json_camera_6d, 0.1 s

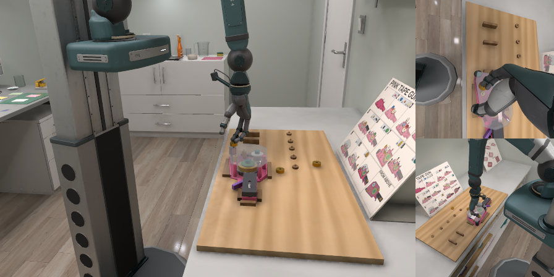R 69 -12 1083, -44 90 -6, 65 36 67, 49, tips 15 14 124, 23 77 125, 6 78 125. Base. Camera 493, -3 -93 -36
{"arm": {"position": [0.069, -0.012, 1.083], "rotation": [-0.619, -0.256, 0.742, 0.651, 0.361, 0.668], "gripper": 0.049, "thumb": [0.015, 0.014, 0.124], "index": [0.023, 0.077, 0.125], "middle": [0.006, 0.078, 0.125]}, "base": [0.000, 0.000, 0.000]}

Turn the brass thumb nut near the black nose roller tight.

{"arm": {"position": [0.064, -0.011, 1.093], "rotation": [-0.127, -0.352, 0.927, 0.812, 0.500, 0.301], "gripper": 0.058, "thumb": [0.015, 0.014, 0.124], "index": [0.024, 0.088, 0.125], "middle": [0.007, 0.086, 0.126]}, "base": [0.000, 0.000, 0.000]}
